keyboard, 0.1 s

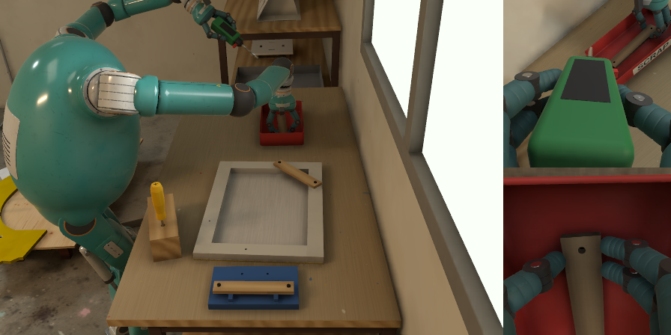R 66 849 1608, -1 100 1, -100 -1 1, 28, tips 0 -26 145, 12 18 146, -12 19 147. L -115 574 1878, 76 57 -32, -59 38 -71, 35, tips 0 26 144, 12 -26 146, -12 -26 146. Base. Camera 870, -3 52 85, 100 5 0

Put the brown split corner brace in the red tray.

R> z4 thumb 0 -1 0 index 0 2 0 middle 0 2 0 L> x15
